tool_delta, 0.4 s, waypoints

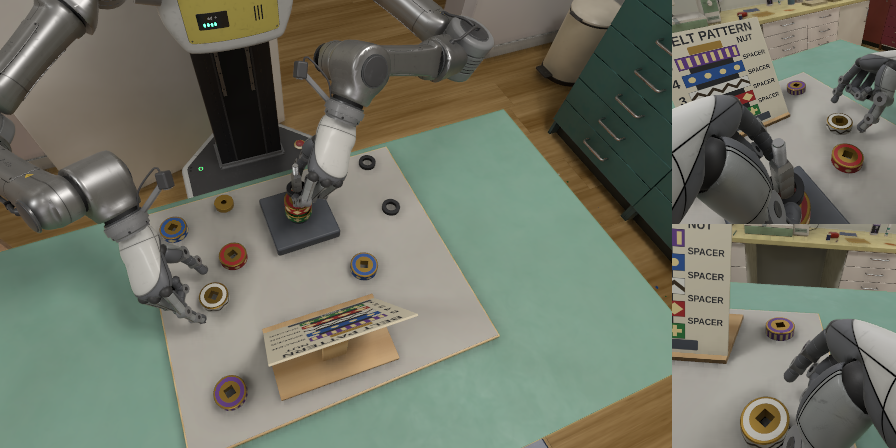R -206 691 298, 50 87 4, 9 0 -100, 49, tips 11 6 134, 16 96 136, 7 47 80, -11 43 71. L -54 624 462, -50 87 -4, -9 0 100, 20, tips 15 -23 122, 18 -70 124, 7 -47 72, -11 -44 65. Base. Camera 1561, 2 84 53, 100 -3 0

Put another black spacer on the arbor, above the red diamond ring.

R500500500500500500501t500499500i500499499m500500500r500500500 L488500521500500500485t500496500i501504499m500500500r500500500 B500500500
